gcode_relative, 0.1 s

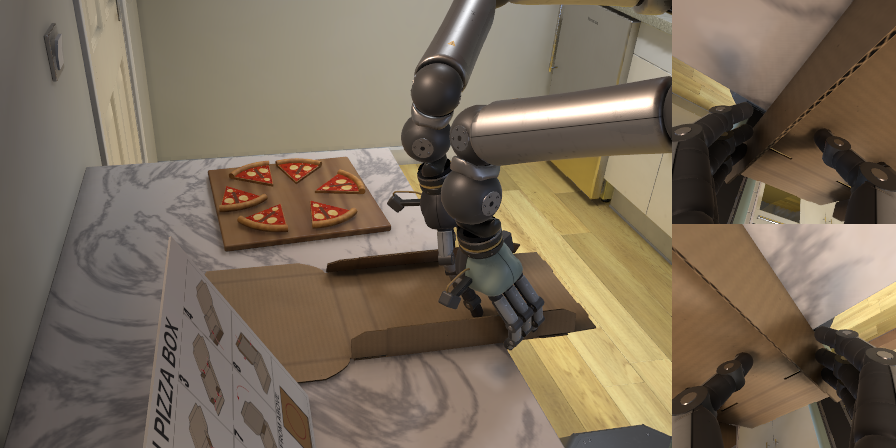R 499 -82 30, -31 4 -95, -47 -87 12, 61, tips 0 -40 146, 23 38 147, 0 39 147, -23 45 147. L 495 81 29, -30 -5 -95, 50 -86 -11, 59, tips 0 39 145, 23 -38 147, 0 -38 147, -23 -44 147. Base. Camera 873 828 667, -15 -85 -51, -99 17 1

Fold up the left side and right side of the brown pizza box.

T1 G91 G1 X-0.1 Y-1.5 Z0.1 A0.1 B0.1 C-0.1 S57.6
T1 M100 (thumb) 0.0 4.5 -0.3
T1 M100 (index) 0.0 -1.7 0.0
T1 M100 (middle) 0.0 -1.5 -0.2
T1 M100 (ring) 0.0 8.7 1.3
T2 G91 G1 X-0.4 Y1.0 Z0.0 A0.0 B0.0 C0.0 S63.7
T2 M100 (ring) 0.0 1.0 0.0
